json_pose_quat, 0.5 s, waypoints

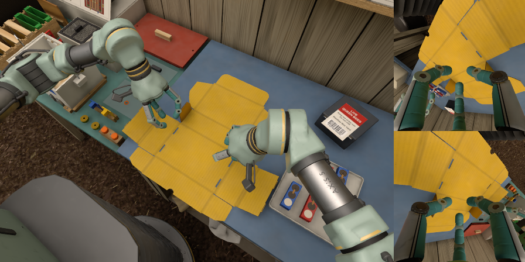R 499 -134 931, -1 42 -91, -3 91 42, 34, tips 0 -25 147, 22 12 147, -22 12 147. L 490 67 931, -8 -41 -91, 19 89 -42, 34, tips 0 25 147, 22 -13 147, -22 -12 147. Base. Camera 265 -237 1524, 35 31 -88, 58 -81 -5
{"right": {"position": [0.499, -0.134, 0.931], "rotation": [0.001, -0.017, 0.976, 0.216], "gripper": 0.034, "thumb": [0.000, -0.025, 0.147], "index": [0.022, 0.012, 0.147], "middle": [-0.022, 0.012, 0.147]}, "left": {"position": [0.490, 0.067, 0.931], "rotation": [0.018, -0.100, -0.972, 0.214], "gripper": 0.034, "thumb": [0.000, 0.025, 0.147], "index": [0.022, -0.013, 0.147], "middle": [-0.022, -0.012, 0.147]}, "base": [0.000, 0.000, 0.000]}

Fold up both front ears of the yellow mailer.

{"right": {"position": [0.402, -0.207, 0.874], "rotation": [-0.001, -0.016, 0.976, 0.216], "index": [0.022, 0.012, 0.146], "middle": [-0.022, 0.013, 0.146]}, "left": {"position": [0.385, 0.134, 0.875], "rotation": [0.057, -0.240, -0.946, 0.210], "thumb": [0.000, 0.024, 0.147], "index": [0.022, -0.012, 0.147]}, "base": [-0.001, 0.001, 0.000]}
